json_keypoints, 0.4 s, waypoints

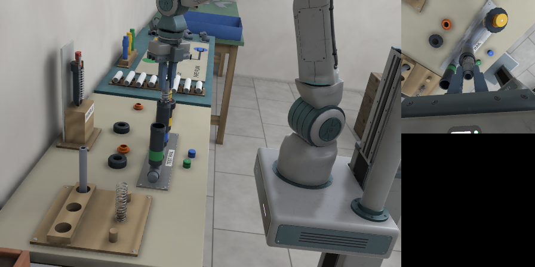R 460 -120 1059, 0 1 -100, -74 -67 -1, 18. Camera 390 1003 1469, -3 -90 -44, -99 -2 12
{"arm": {"points": [460.1, -121.5, 1179.1, 474.2, -107.8, 1059.2, 446.0, -133.0, 1059.0]}}

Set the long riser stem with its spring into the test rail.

{"arm": {"points": [461.3, -121.1, 1141.1, 472.3, -109.6, 1021.0, 448.3, -131.3, 1021.1]}}
